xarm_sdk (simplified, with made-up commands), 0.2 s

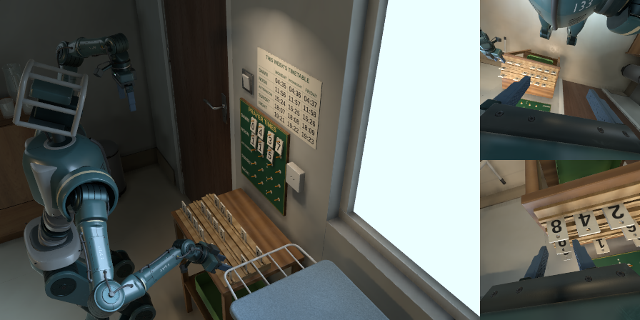R 425 -393 766, 71 -2 -70, 3 100 0, 48. L 285 47 1265, 0 0 -100, 0 100 0, 110. Camera -59 -1370 1930, 41 73 -55, 86 -50 -2
right.set_servo_cartesian([425.3, -393.0, 766.1, 179.8, 45.3, 177.9])
right.set_gripper_position(370)
left.set_servo_cartesian([284.7, 46.5, 1265.4, -179.9, 0.0, -180.0])
left.set_gripper_position(850)

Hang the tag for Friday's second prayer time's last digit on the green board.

right.set_servo_cartesian([424.3, -392.7, 745.1, 179.8, 45.3, 177.9])
left.set_servo_cartesian([284.6, 46.5, 1265.4, -179.9, 0.0, -180.0])
